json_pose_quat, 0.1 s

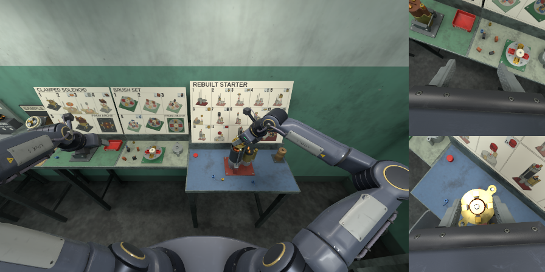R 550 -167 224, 37 36 -86, 70 -71 0, 55. L 482 472 259, 56 15 -82, 26 -97 0, 76. Base. Head 0 45. Camera 54 0 749, 71 0 -71, 0 -100 0
{"right": {"position": [0.550, -0.167, 0.224], "rotation": [0.100, -0.891, -0.367, -0.247], "gripper": 0.055}, "left": {"position": [0.482, 0.472, 0.259], "rotation": [0.038, -0.945, -0.123, -0.299], "gripper": 0.076}, "base": [0.000, 0.000, 0.000], "head": [0.002, 0.786]}

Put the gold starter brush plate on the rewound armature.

{"right": {"position": [0.550, -0.166, 0.214], "rotation": [0.101, -0.891, -0.368, -0.248], "gripper": 0.045}}
